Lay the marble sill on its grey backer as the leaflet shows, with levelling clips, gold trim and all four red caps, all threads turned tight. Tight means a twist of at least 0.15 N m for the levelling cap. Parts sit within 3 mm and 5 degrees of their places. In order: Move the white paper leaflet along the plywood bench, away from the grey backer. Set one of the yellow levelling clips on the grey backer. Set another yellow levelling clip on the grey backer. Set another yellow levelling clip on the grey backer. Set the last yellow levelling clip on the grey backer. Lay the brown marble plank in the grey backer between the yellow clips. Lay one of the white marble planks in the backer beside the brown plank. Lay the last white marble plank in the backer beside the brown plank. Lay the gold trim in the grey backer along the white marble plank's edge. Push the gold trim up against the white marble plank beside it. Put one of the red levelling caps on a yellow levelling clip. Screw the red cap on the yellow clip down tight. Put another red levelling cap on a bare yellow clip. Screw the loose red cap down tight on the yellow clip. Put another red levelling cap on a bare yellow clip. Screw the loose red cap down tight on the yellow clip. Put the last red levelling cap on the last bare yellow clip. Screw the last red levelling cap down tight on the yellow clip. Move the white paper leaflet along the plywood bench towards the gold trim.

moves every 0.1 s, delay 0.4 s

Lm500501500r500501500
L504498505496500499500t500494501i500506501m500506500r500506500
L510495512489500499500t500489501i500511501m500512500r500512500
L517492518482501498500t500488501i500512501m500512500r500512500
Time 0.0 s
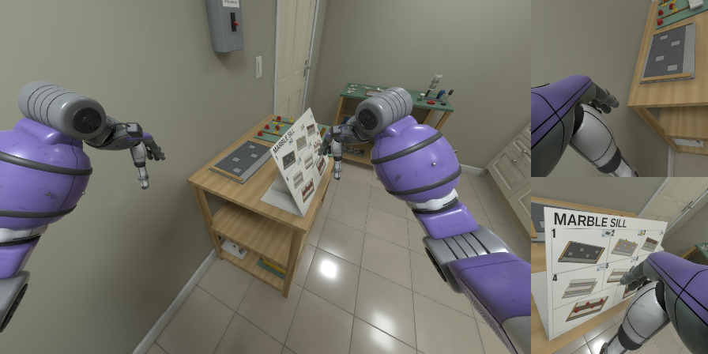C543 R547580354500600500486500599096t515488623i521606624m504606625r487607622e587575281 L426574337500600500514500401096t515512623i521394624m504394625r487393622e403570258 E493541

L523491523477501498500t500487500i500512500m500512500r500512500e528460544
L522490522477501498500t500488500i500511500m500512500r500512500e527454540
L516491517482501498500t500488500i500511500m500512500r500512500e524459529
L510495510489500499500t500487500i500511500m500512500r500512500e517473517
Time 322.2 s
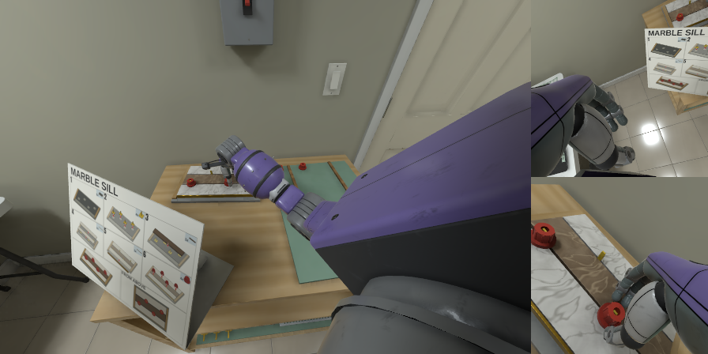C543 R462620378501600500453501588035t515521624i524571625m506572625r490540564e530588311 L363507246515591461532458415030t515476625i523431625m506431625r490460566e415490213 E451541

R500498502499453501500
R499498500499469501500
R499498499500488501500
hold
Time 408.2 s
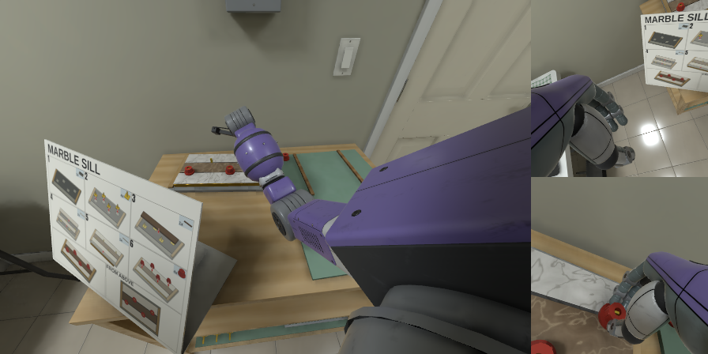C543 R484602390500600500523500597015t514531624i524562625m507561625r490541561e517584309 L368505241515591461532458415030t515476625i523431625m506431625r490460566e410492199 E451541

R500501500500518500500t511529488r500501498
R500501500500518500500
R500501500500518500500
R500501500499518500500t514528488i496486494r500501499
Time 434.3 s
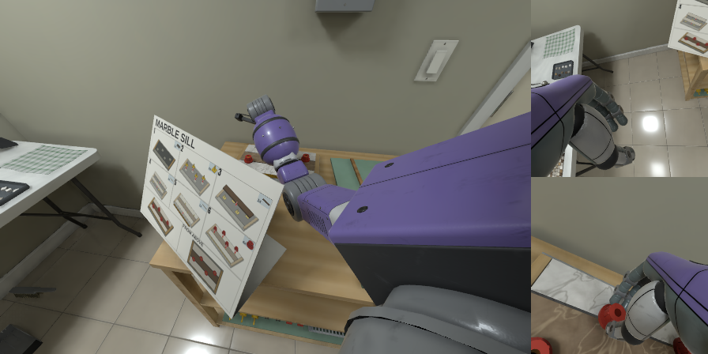C543 R503599403500600500530500595020t514528624i524564625m506562625r490542557e524577316 L368505241515591461532458415030t515476625i523431625m506431625r490460566e410492199 E451541

R501500500499447501500r500499506
R500499500500449501500m501501500r500500505
R500499500500453501500
R500499500500466501500r500500502
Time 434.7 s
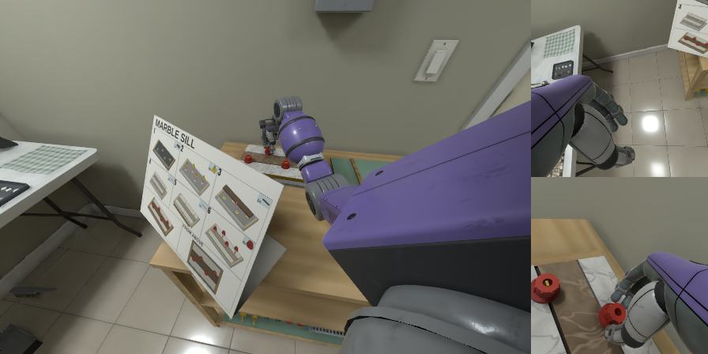C543 R503599403501600500453501588033t514523624i524571626m506570625r490541560e538578317 L368505241515591461532458415030t515476625i523431625m506431625r490460566e410492199 E451541

R501499500500485501500
hold
hold
Rt500501500i500499500
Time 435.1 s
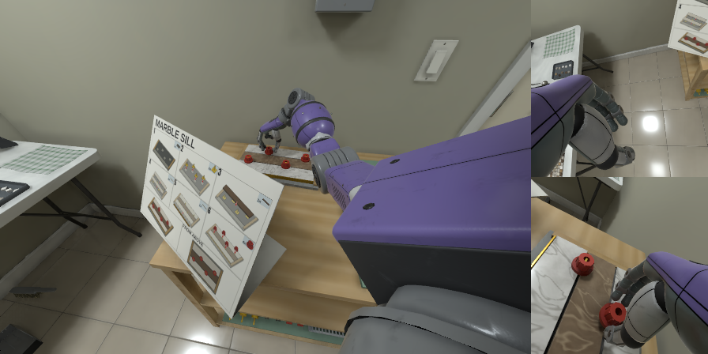C543 R503599403500600500406500535034t515522624i524572626m507572625r490541566e541565326 L368505241515591461532458415030t515476625i523431625m506431625r490460566e410492199 E451541

R499501500500501500500t500506500i500493500m500495500
R499502500500502500500t500511500i500489500m500489500
R499502500500504500500t501504499i499498499m500498500
R500501500500507500500t500501500i499498500m500499500
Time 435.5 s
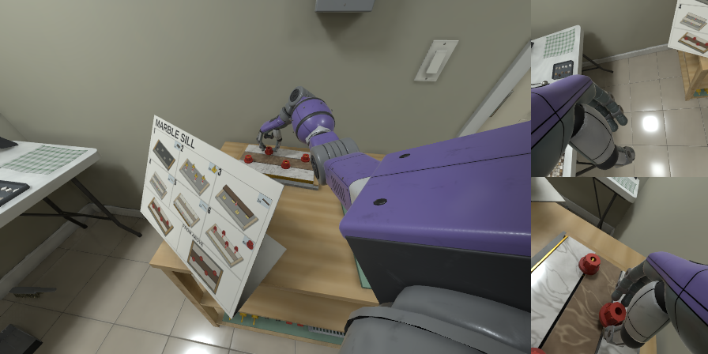C543 R503598403500600500404500529034t515522624i524572626m507572625r490540566e540560328 L368505241515591461532458415030t515476625i523431625m506431625r490460566e410492199 E451541

R500500500500512500500i500499500m500496500
R500500500500519500500t500503500i500497500m500497500
R500501500500532500500t501509498i499495499m499496499r500500498
R500502500500544500500t501514496i499493497m499495497r500500497e500532480
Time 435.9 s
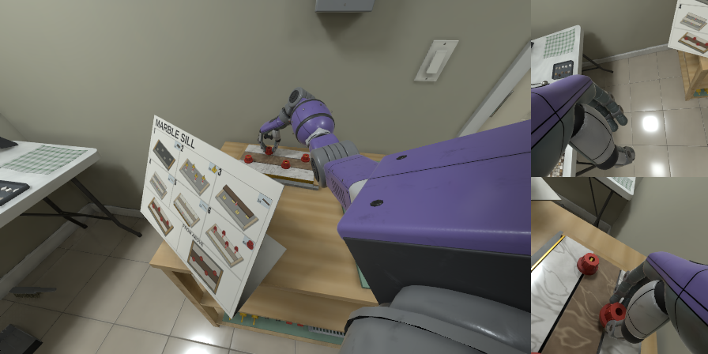C543 R503599403500600500406500533021t515529624i524565625m507566625r490540566e540562327 L368505241515591461532458415030t515476625i523431625m506431625r490460566e410492199 E451541

R500502500500553500500
R499501500499557500500t502513497i499492498m500494498r500500497
R499501500500559500500r500500497
R499501501500560499500t503512497
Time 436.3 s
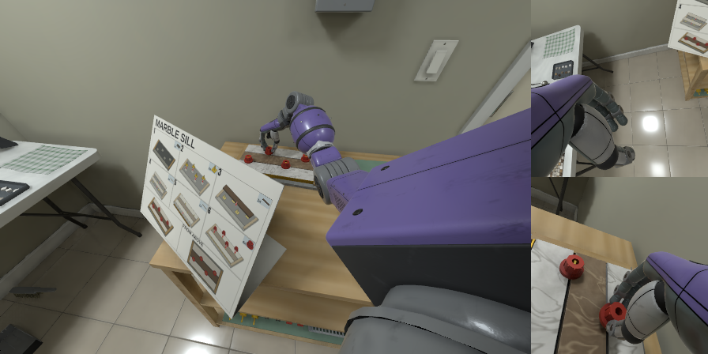C543 R503599403500600500419500559019t514530624i524564626m506563625r490540566e543570323 L368505241515591461532458415030t515476625i523431625m506431625r490460566e410492199 E451541

R499501500500561499500t503513496r500500497
R499501500500556499500
R499500500500534499500
R499500500500513499500m500496499r500501498
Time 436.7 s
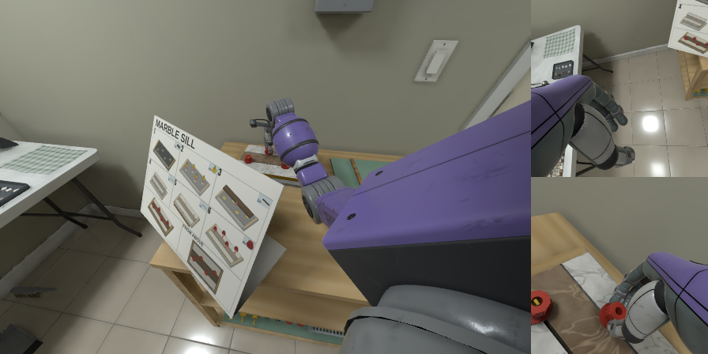C543 R503600403499600500499500600016t514531624i524563625m506562624r490540561e536580317 L368505241515591461532458415030t515476625i523431625m506431625r490460566e410492199 E451541

R500500501
hold
Rt503510497i499494498m500497498r500501499
R500499501499497499500t501503499i500498499m500499499r500500501
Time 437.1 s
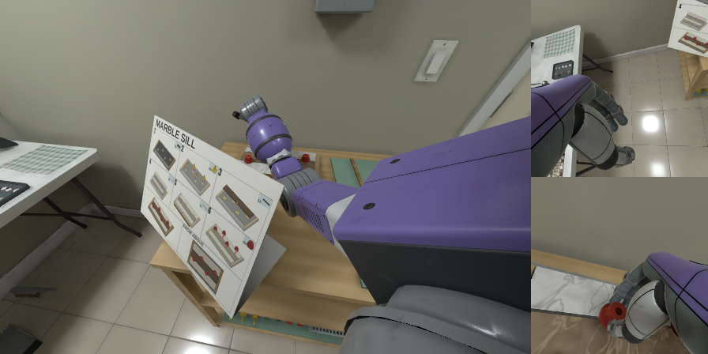C543 R503600403499600500558500581016t514531624i524563625m506561624r490540559e521575318 L368505241515591461532458415030t515476625i523431625m506431625r490460566e410492199 E451541

R500498500499493499500t500499500i500501500m500501500
R500498500500482500500t500499500i500502500m500502500r500499501
R500499500500469501500t500499500i500502500m500502500
R500500500499456500500t500498500i500503500m500503500
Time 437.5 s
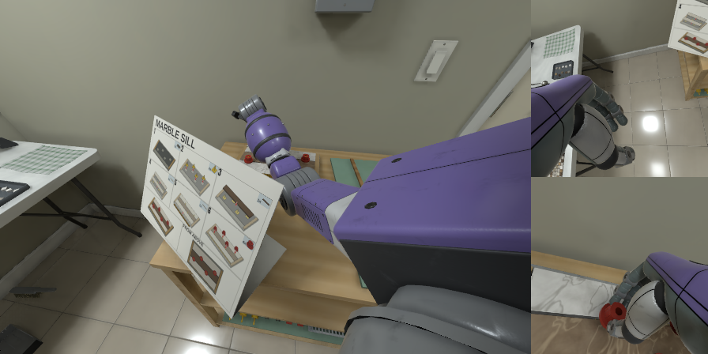C543 R503600403500600500560500580017t514530624i524562625m506562625r490542557e520574318 L368505241515591461532458415030t515476625i523431625m506431625r490460566e410492199 E451541

R500500500499449500500t500495500i500506500m500506500r500500501
R500500500500446501500t501494500i500507500m500507500r500499504
R500500500500445501500i500505500r500499506
R500500500499446501500m500503501r500500506
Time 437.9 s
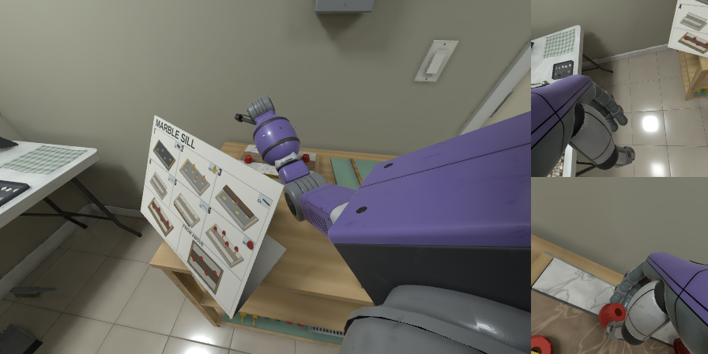C543 R502599403500600500529500596021t514528624i524565625m506564625r490541558e525577317 L368505241515591461532458415030t515476625i523431625m506431625r490460566e410492199 E451541

R501500500499447501500r500500504
R501499501499450501500
R501500501499453501500
R500499500500466502500e487467517
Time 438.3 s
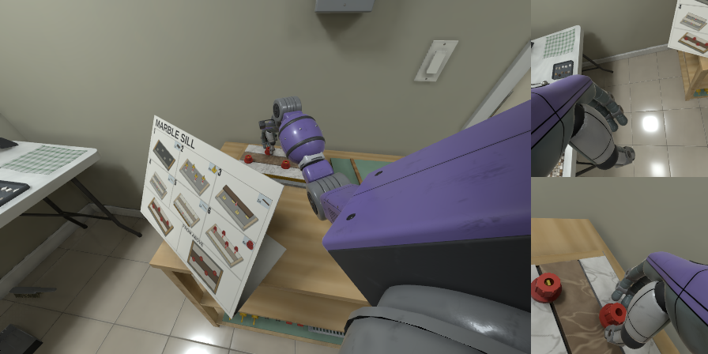C543 R502599403502600500452501588034t514523624i524572625m506571625r490540563e539578318 L368505241515591461532458415030t515476625i523431625m506431625r490460566e410492199 E451541

R500499499500484502500
hold
R500500500500500499500
hold
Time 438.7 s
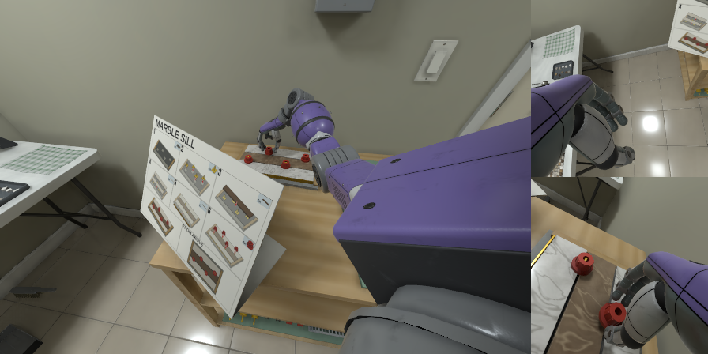C543 R503599403501600499406501535035t515522624i524572625m506572626r490540566e541564326 L368505241515591461532458415030t515476625i523431625m506431625r490460566e410492199 E451541

Ri500499500m500499500
R500501500500501500500t500505500i500494500m500493500
R501502500501502500500t500511500i500488500m500489500
R501502500501503500500t501504500i500498500m500498499
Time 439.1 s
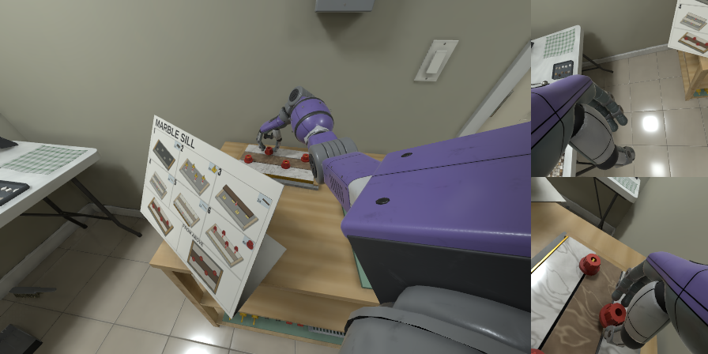C543 R503599403500600500404500528035t515522624i524572625m506572626r490540566e539560328 L368505241515591461532458415030t515476625i523431625m506431625r490460566e410492199 E451541

R500501500500505500500t501508498i499496499m500496498r500501498
R500501500500510500500t501513497i499494498m500494498r500500497
R499501500500515500500t501514496m500493498r500500497
R499501500500526500500r500500497
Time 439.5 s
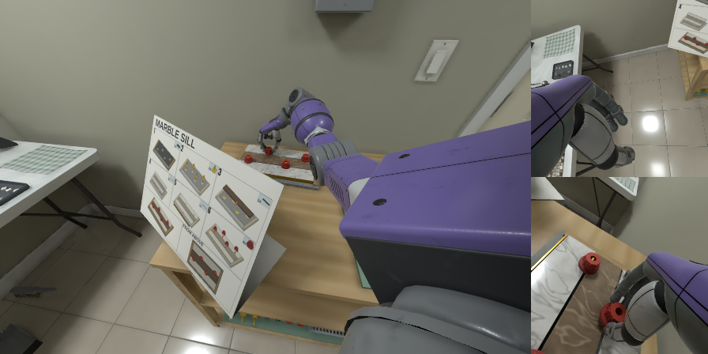C543 R503599403501600501405500530020t515529624i524564626m506564626r490540566e539561328 L368505241515591461532458415030t515476625i523431625m506431625r490460566e410492199 E451541

R500501500500540500500i499494498m500495498r500500497
R500501500500547500500
R500501501500547500500t503512497r500501497e488522484
R499501501500545500500m499495498
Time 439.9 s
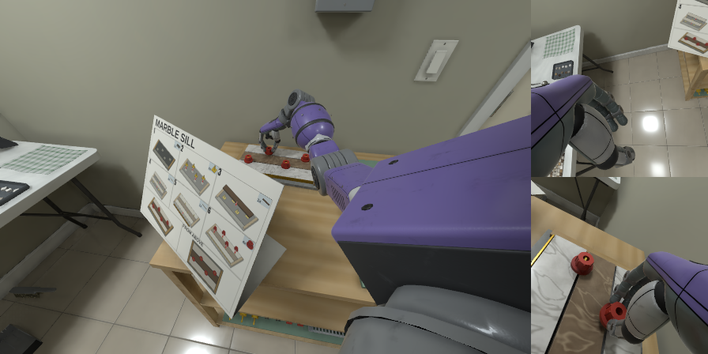C543 R503599403501600500410500543017t514531624i524564625m506562625r490540563e540566325 L368505241515591461532458415030t515476625i523431625m506431625r490460566e410492199 E451541

R499501500501545500500
R500501501501545500500r500501498
R500501501500545500500
R500501501500545499500
